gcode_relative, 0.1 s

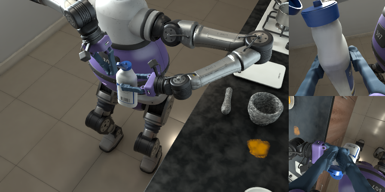R 418 204 325, -3 43 -90, 0 -90 -43, 0. L 331 209 200, 12 -96 -27, -99 -12 0, 44. Camera 1013 657 1019, -59 -33 -74, -49 87 1

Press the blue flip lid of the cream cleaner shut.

T1 G91 G1 X0.0 Y0.0 Z-0.4 A0.3 B0.0 C-0.5 S0.0
T2 G91 G1 X0.1 Y0.0 Z-0.1 A-0.3 B0.1 C-0.1 S34.5
